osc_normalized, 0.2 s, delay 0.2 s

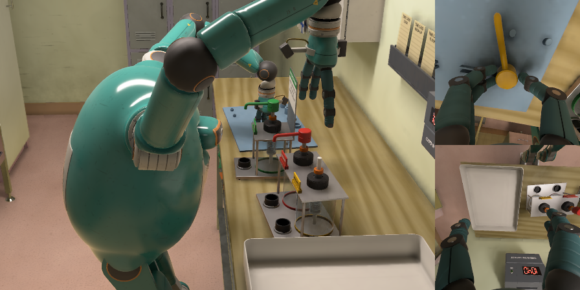R 342 -351 449, 0 0 -100, 0 100 0, 126, tips 0 -75 146, 12 74 147, -12 74 147. L 416 427 32, 1 0 -100, 15 -99 0, 36, tips 0 27 146, 12 -26 147, -12 -26 147. Base. Camera 1 -1374 868, 12 89 -43, 99 -13 0

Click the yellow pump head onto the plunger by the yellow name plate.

[0.000, 0.000, 0.000, 0.000, 0.000, 0.000, -1.00, 0.000, 0.000, 0.000, 0.000, 0.000, 0.000, 0.000, 0.000, 0.000, 0.000, 0.000, 0.000, 0.000, 0.000, 0.000, 0.77, 0.000, -0.007, 0.000, 0.000, 0.001, 0.000, 0.000, 0.018, 0.000, 0.000, 0.000, 0.000]
